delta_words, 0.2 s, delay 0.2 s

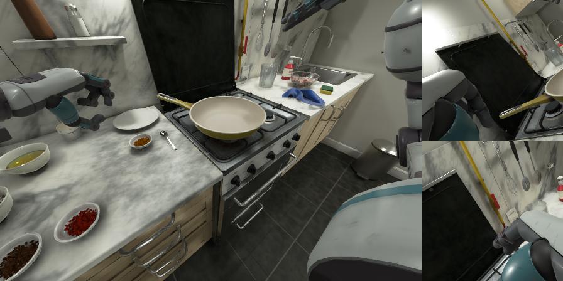R 248 -11 580, -80 57 20, 29 6 96, 119, tips 21 -14 152, 30 130 154, 6 130 155. L -285 182 346, 14 81 57, -24 59 -77, 14, tips 24 -33 134, 26 -80 135, 8 -55 93. Camera 361, 0 64 77, 100 0 0

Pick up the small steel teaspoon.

R right 0 tipaway 0 L right 68 down 52 away 26 tipnear 9 cw 20 tipleft 15 close 4t500497500i500501500m500500499
